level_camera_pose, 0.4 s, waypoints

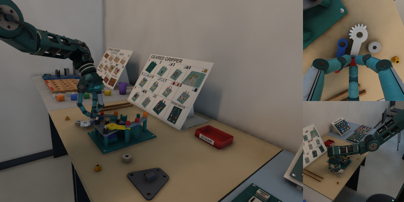R -217 275 650, 0 100 0, -87 0 49, 9, tips 0 -14 152, 10 6 152, -11 7 153. Base. Camera 318, 2 31 95, 100 -7 0
R446569412500600500413500549009t500500500i500500500m500500500 B500500500

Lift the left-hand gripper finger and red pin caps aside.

R446572412500600500412500548000t499511494i494495497m512488492
